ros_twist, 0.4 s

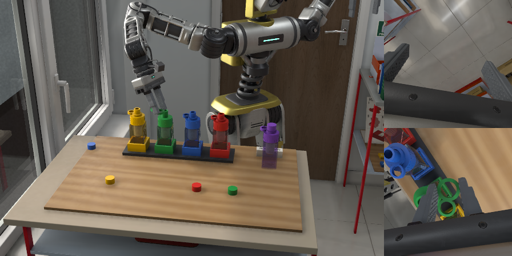R 211 -521 203, 36 21 -91, 51 -86 0, 32. L 277 294 454, 0 0 -100, 0 100 0, 110. Base. Camera 1627 -1169 847, -80 43 -42, 48 88 0

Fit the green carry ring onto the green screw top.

right_twist: {linear: {x: -0.084, y: 0.077, z: -0.013}, angular: {x: 0.00, y: 0.00, z: 0.36}}
right_gripper: {position: 0.029}
left_twist: {linear: {x: 0.000, y: 0.000, z: 0.000}, angular: {x: 0.00, y: 0.00, z: 0.00}}
left_gripper: {position: 0.110}
cmd_vel: {linear: {x: 0.000, y: 0.000}, angular: {z: 0.000}}
